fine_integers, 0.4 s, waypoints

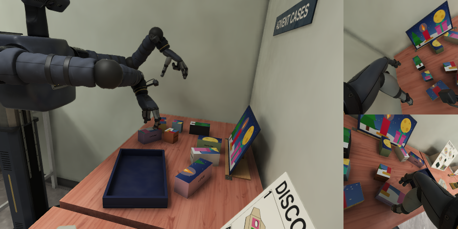R 489 81 85, 0 0 -100, 73 -68 0, 66, tips 15 6 125, 24 88 125, 6 88 125, -10 40 66, -21 39 59. L 562 282 286, 0 0 -100, -100 0 0, 96, tips 15 12 123, 23 -106 124, 6 -106 125, -10 -40 66, -21 -39 60. Base. Camera 658 -791 418, -8 95 -31, 99 11 7
48905,8085,8524,28759,12560,23,6648,1494,630,12465,2361,8769,12541,602,8786,12538,-963,3969,6609,-2145,3911,5948,56212,28209,28583,22208,-22203,-2,9600,1515,1231,12299,2321,-10554,12429,595,-10617,12530,-971,-4010,6625,-2144,-3910,5998,0,0,0

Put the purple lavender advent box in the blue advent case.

48936,8067,7223,28755,12587,30,5765,1494,1030,12465,2360,8269,12541,602,8286,12538,-967,3969,6619,-2176,3909,5963,56224,28210,28591,22211,-22200,-3,9600,1511,1202,12308,2308,-10566,12423,601,-10619,12530,-972,-4016,6606,-2128,-3910,5992,1,0,1
